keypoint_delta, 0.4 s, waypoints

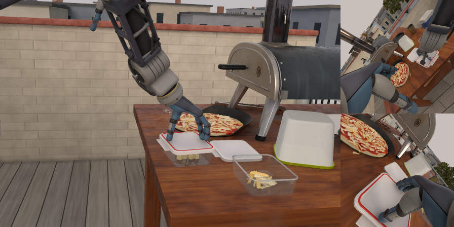R 54 287 841, 0 100 7, 96 -2 30, 73, tips 12 -4 105, 18 84 106, 4 80 105, -11 85 102. L -150 31 935, 0 100 0, -98 0 -18, 81, tips 13 10 103, 18 -89 104, 3 -89 105, -11 -90 102. Camera 345, 1 26 96, 100 -5 0

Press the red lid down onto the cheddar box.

R500510499491499498504501503t500496499i500500500m500508501r500500500 L500500500
